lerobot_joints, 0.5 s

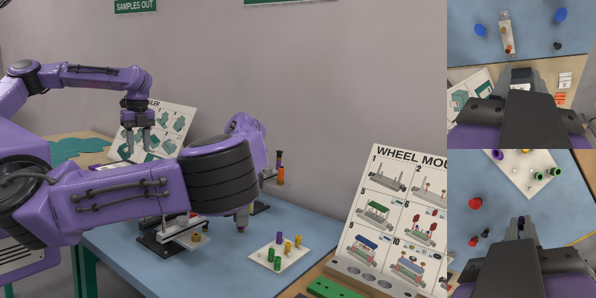R joints 124 59 59 105 -43 -102 104, 495 -287 96, 2 0 -100, -53 -85 0, 14. L joints 126 38 68 98 -28 -107 -17, 493 146 172, 0 -1 -100, -96 27 0, 38. Torso joints 676. Base. Camera -80 -779 477, 69 67 -27, 70 -71 4
{"right_j1.pos": 124.5, "right_j2.pos": 59.0, "right_j3.pos": 58.7, "right_j4.pos": 105.0, "right_j5.pos": -42.9, "right_j6.pos": -101.8, "right_j7.pos": 104.1, "right_grip.pos": 15, "left_j1.pos": 125.8, "left_j2.pos": 38.1, "left_j3.pos": 68.3, "left_j4.pos": 97.9, "left_j5.pos": -28.3, "left_j6.pos": -106.9, "left_j7.pos": -17.4, "left_grip.pos": 41, "t1.pos": 675.8, "forward.pos": 0.0, "left.pos": 0.0, "turn_left.pos": 0.0}

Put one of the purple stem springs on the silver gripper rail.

{"right_j1.pos": 138.4, "right_j2.pos": 62.6, "right_j3.pos": 58.9, "right_j4.pos": 125.2, "right_j5.pos": -31.2, "right_j6.pos": -108.4, "right_j7.pos": 123.2, "right_grip.pos": 0, "left_j1.pos": 125.8, "left_j2.pos": 38.1, "left_j3.pos": 68.3, "left_j4.pos": 98.0, "left_j5.pos": -28.4, "left_j6.pos": -106.9, "left_j7.pos": -17.4, "left_grip.pos": 41, "t1.pos": 675.7, "forward.pos": 0.2, "left.pos": 0.0, "turn_left.pos": 0.0}
